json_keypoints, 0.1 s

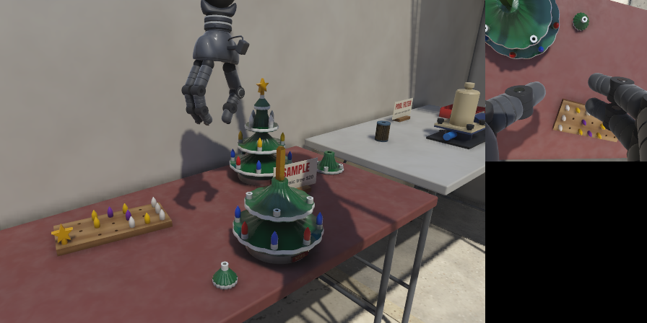R 636 -511 1062, -2 21 -98, 47 86 18, 46, tips 0 -35 177, 15 34 179, -15 34 178. Base. Camera 337 239 1268, 28 -89 -37, -95 -30 0
{"arm": {"points": [638.7, -536.7, 1179.0, 620.6, -539.2, 1055.9, 651.8, -482.6, 1067.7], "thumb": [0.0, -34.6, 176.6], "index": [15.2, 33.6, 178.6], "middle": [-15.2, 33.7, 178.2]}, "base": [0.0, 0.0, 0.000]}

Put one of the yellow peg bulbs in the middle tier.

{"arm": {"points": [645.0, -532.9, 1185.7, 626.3, -537.9, 1062.8, 657.1, -480.7, 1073.4], "thumb": [0.0, -34.7, 176.5], "index": [15.2, 33.9, 178.6], "middle": [-15.2, 33.8, 178.2]}}
